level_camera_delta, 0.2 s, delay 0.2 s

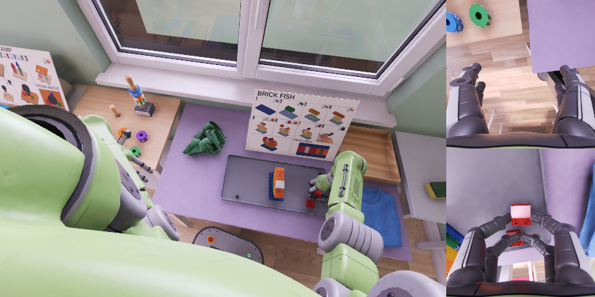R 403 868 225, -7 99 -16, 90 0 -44, 25, tips 18 -20 146, 18 21 146, -18 5 141, -18 -6 141. L -344 698 282, 0 100 0, 94 0 -35, 126, tips 18 74 147, 18 -74 147, -18 -74 147, -18 74 147. Base. Camera 895, 0 89 46, 100 0 0

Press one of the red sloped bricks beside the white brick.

R500494500500500500485t500526488i500463482m500482490r500518490 L500500500 B500500500
